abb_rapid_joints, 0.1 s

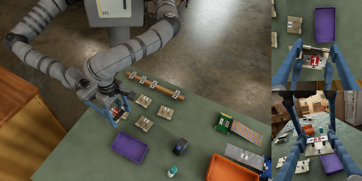R joints 69 42 -90 104 -47 -19 -51, 649 3 191, 65 76 -1, 76 -65 0, 54. L joints 95 3 -89 54 -140 118 60, 678 36 179, 16 18 -97, 76 -65 1, 69. Camera 1015 89 826, -58 1 -81, 3 100 0
T_ROB_R: MoveAbsJ [68.9,42.1,-89.8,103.5,-46.9,-18.7,-50.8], vmax, fine, tool0;
T_ROB_R: g_MoveTo 53.6;
T_ROB_L: MoveAbsJ [95.0,3.2,-89.3,54.4,-140.2,118.0,59.8], vmax, fine, tool0;
T_ROB_L: g_MoveTo 68.7;

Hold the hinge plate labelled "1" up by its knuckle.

T_ROB_R: MoveAbsJ [68.9,41.9,-89.9,103.4,-46.9,-18.8,-50.8], vmax, fine, tool0;
T_ROB_R: g_MoveTo 47.8;
T_ROB_L: MoveAbsJ [95.0,3.3,-89.3,54.3,-140.1,118.0,59.7], vmax, fine, tool0;
T_ROB_L: g_MoveTo 54.1;
